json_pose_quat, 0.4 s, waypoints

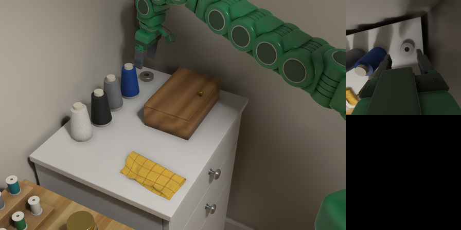R 837 446 83, 12 12 -99, 69 -73 0, 70. Camera -383 748 842, 74 -25 -62, -30 -95 2
{"arm": {"position": [0.837, 0.446, 0.083], "rotation": [0.032, -0.926, -0.368, -0.079], "gripper": 0.070}}

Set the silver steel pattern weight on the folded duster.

{"arm": {"position": [0.845, 0.438, 0.017], "rotation": [0.032, -0.926, -0.368, -0.080]}}
